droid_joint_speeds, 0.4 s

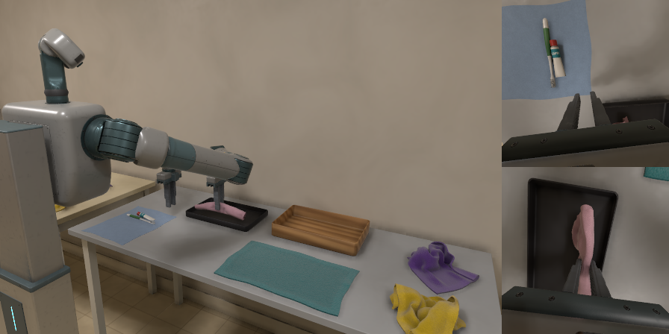R joints 66 27 -77 80 -112 87 -39, 684 -166 872, 3 0 -100, -100 0 -3, 20. L joints 82 19 -106 92 -99 72 -12, 596 54 874, 0 0 -100, 100 4 0, 25. Torso joints 796. Base. Camera -642 -1046 1532, 85 45 -28, 47 -88 1

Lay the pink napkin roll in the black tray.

[0.01, -0.14, -0.01, -0.39, 0.01, -0.11, -0.29, 0.86, 0.00, 0.00, 0.00, 0.00, 0.00, 0.00, 0.00, 0.80, 0.000, 0.000, 0.000, 0.000]
